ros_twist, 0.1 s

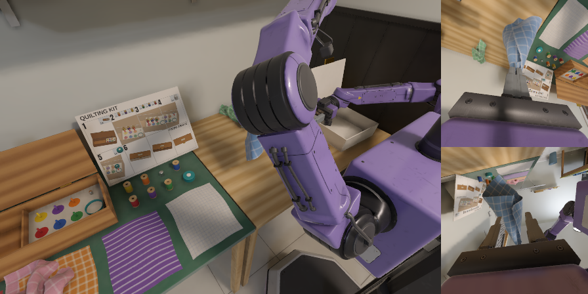R 434 -116 209, -1 98 -17, -100 -1 0, 44. L 447 96 448, 36 10 -93, -27 96 0, 2. Base. Camera 4 541 717, 64 -38 -67, -53 -85 -2

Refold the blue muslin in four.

right_twist: {linear: {x: 0.000, y: 0.000, z: 0.000}, angular: {x: 0.00, y: 0.00, z: 0.00}}
right_gripper: {position: 0.044}
left_twist: {linear: {x: 0.000, y: 0.000, z: 0.000}, angular: {x: 0.00, y: 0.00, z: 0.00}}
left_gripper: {position: 0.002}
cmd_vel: {linear: {x: 0.000, y: 0.000}, angular: {z: 0.00}}
